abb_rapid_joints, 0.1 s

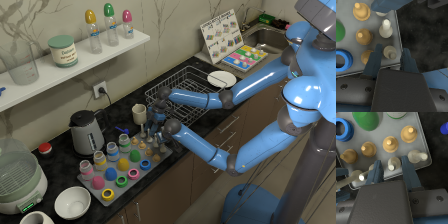R joints -19 43 62 16 -81 -35, 699 64 89, 27 39 -88, 82 -57 0, 36. L joints -3 20 101 19 -98 -35, 606 111 90, 34 -34 -88, -71 -70 0, 36. Torso joints 671. Base. Camera 264 1028 1152, 24 -71 -66, -95 -31 -1
T_ROB_R: MoveAbsJ [-19.0,42.7,61.7,16.5,-81.2,-35.1], vmax, fine, tool0;
T_ROB_R: g_MoveTo 36.0;
T_ROB_L: MoveAbsJ [-3.5,19.9,100.7,19.0,-97.8,-35.5], vmax, fine, tool0;
T_ROB_L: g_MoveTo 36.1;
Set_torso [670.8];
Set_base [0.0,0.0,0.0];

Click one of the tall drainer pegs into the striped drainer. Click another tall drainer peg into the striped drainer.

T_ROB_R: MoveAbsJ [-19.1,42.8,60.8,16.5,-80.3,-35.2], vmax, fine, tool0;
T_ROB_L: MoveAbsJ [-3.7,19.7,100.1,18.9,-97.0,-35.5], vmax, fine, tool0;
Set_base [0.0,-0.1,0.0];
